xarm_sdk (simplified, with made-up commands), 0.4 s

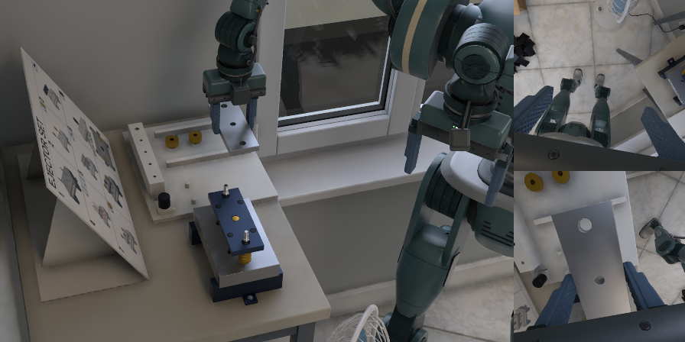R 198 -517 159, 0 -1 -100, -77 64 -1, 58. L 385 -35 389, 0 0 -100, 0 -100 0, 110. Base. Camera 1318 185 1171, -66 -38 -65, -53 85 4
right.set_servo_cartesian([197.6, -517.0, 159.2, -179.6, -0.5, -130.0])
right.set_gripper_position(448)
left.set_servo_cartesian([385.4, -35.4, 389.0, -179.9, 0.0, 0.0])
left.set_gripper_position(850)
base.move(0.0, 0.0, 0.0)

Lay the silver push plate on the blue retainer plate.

right.set_servo_cartesian([282.2, -460.0, 170.7, -179.7, 0.1, -130.5])
right.set_gripper_position(371)
left.set_servo_cartesian([385.6, -34.6, 389.0, -180.0, 0.0, 0.0])
